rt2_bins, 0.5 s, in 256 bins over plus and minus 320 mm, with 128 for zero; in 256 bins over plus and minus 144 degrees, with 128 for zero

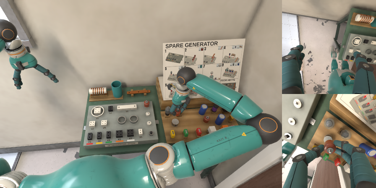R 363 -393 935, 0 0 -100, 50 -86 1, 22, tips 0 -19 145, 12 19 146, -12 21 147. L 507 216 1110, 0 0 -100, 0 -100 0, 126, tips 0 75 145, 12 -74 147, -12 -74 147. Base. Camera -87 -134 1621, 65 -11 -75, -18 -98 -1

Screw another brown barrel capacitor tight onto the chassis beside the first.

0 140 158 130 128 128 170 241 128 128 128 128 128 128 128 128 128 128 128 128 128 128 128 0 128 128 128 128 128 128 128 128 128 128 128 128
